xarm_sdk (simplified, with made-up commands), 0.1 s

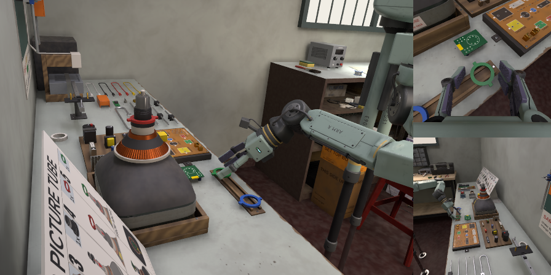R 562 -349 793, 38 -60 -71, -84 -54 0, 69. Base. Camera 1204 147 1209, -69 -62 -38, -69 72 8
arm.set_servo_cartesian([561.8, -348.9, 793.3, 179.6, -44.9, -57.3])
arm.set_gripper_position(488)
base.move(0.0, 0.0, 0.0)

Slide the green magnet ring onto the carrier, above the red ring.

arm.set_servo_cartesian([561.8, -348.9, 791.8, 179.6, -44.9, -57.3])
arm.set_gripper_position(324)
